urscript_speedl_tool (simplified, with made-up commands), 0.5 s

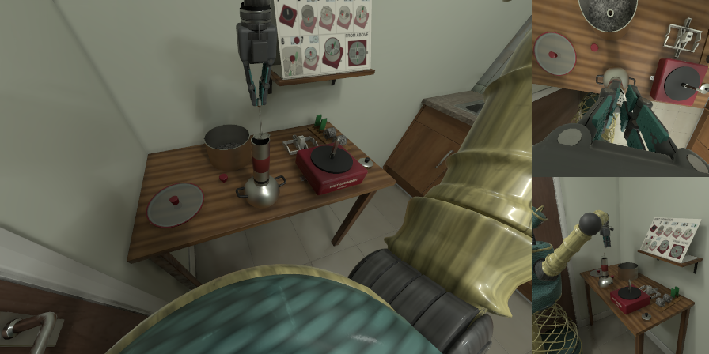R -22 194 494, -1 100 8, 98 -1 20, 13. Camera 602, 0 72 69, 100 0 0

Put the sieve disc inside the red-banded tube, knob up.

speedl(in_tool([0.004, -0.007, 0.022, 0.00, 0.00, 0.00]), a=5)
rq_move(239)
